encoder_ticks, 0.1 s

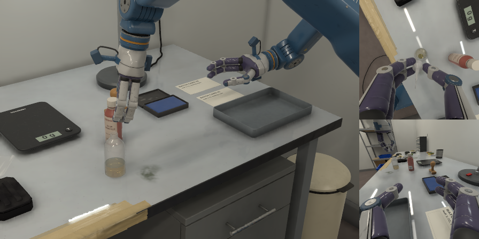R joints 103 -10 67 105 -73 -56, 658 79 847, 21 97 -14, 98 -21 0, 68, tips 0 -43 146, 12 42 146, -12 42 146. L joints 148 37 91 -52 -54 162, 543 480 904, 4 20 -98, 89 -45 -6, 12, tips 0 15 145, 12 -15 147, -12 -15 147. Torso joints 632. Camera -288 1016 1404, 68 -57 -46, -63 -77 2
3216,1940,2816,3237,1219,1406,68,0,-43,146,12,42,146,-12,42,146,3731,2471,3087,1453,1429,3895,12,0,15,145,12,-15,147,-12,-15,147,632

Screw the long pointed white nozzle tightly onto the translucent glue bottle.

3217,1939,2818,3238,1218,1405,68,0,-44,145,12,42,146,-12,42,146,3709,2467,3090,1446,1451,3940,1,0,6,142,12,-6,144,-12,-7,144,632
